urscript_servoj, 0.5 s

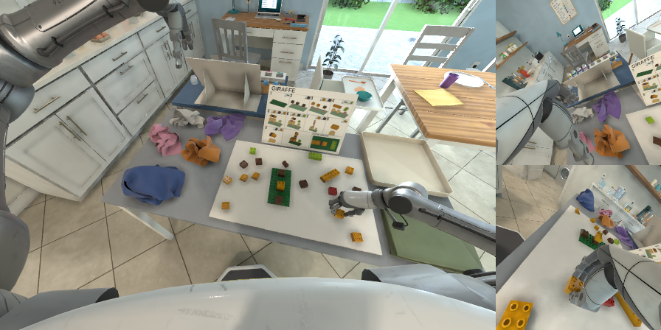R joints -14 74 -22 123 82 -39 -43, 366 -395 47, 0 0 -100, 45 90 0, 26, tips 15 30 133, 25 72 135, 8 72 135, -11 44 65. L joints 82 51 -50 108 64 -97 68, 688 139 515, 0 0 -100, -100 0 0, 104, tips 9 10 133, 25 -112 135, 6 -113 135, -11 -113 131. Torso joints 794. Base. Camera 128 -7 724, 59 -4 -80, -6 -100 0
servoj([-0.2432, 1.2951, -0.3877, 2.1500, 1.4274, -0.6872, -0.7471]) # right
rq_move(192) # right
set_thumb([0.015, 0.030, 0.133]) # right
set_index([0.025, 0.072, 0.135]) # right
set_middle([0.008, 0.072, 0.135]) # right
set_ring([-0.011, 0.044, 0.065]) # right
servoj([1.4308, 0.8903, -0.8745, 1.8907, 1.1155, -1.6953, 1.1795]) # left
rq_move(0) # left
set_thumb([0.009, 0.010, 0.133]) # left
set_index([0.025, -0.112, 0.135]) # left
set_middle([0.006, -0.113, 0.135]) # left
set_ring([-0.011, -0.113, 0.131]) # left
set_torso([0.794])
set_base([0.000, 0.000, 0.0000])

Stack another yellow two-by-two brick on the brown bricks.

servoj([0.0066, 1.1185, -0.5258, 2.2981, 1.1509, -0.9236, -0.4398]) # right
rq_move(229) # right
set_thumb([0.017, 0.058, 0.124]) # right
set_index([0.023, 0.057, 0.130]) # right
set_middle([0.006, 0.058, 0.130]) # right
set_ring([-0.011, 0.045, 0.061]) # right
set_base([0.000, 0.000, 0.0001])
